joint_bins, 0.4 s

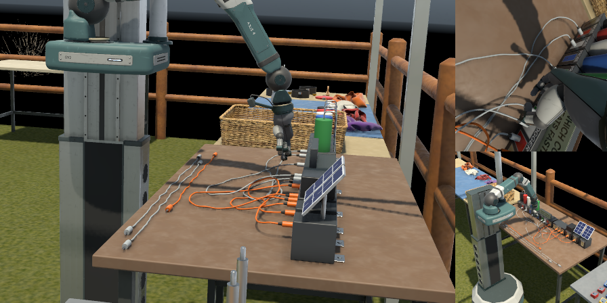R joints -100 68 79 21 -74, -8 571 79, 57 9 -82, -81 20 -55, 11, tips 18 29 106, 17 65 108, 7 44 73. Torso joints 839. Base. Camera 1907 625 498, -97 -11 -21, -12 99 4

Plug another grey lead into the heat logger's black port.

136 98 207 44 203 30 128 128 128 128 128 128 128 128 128 128 128 128 128
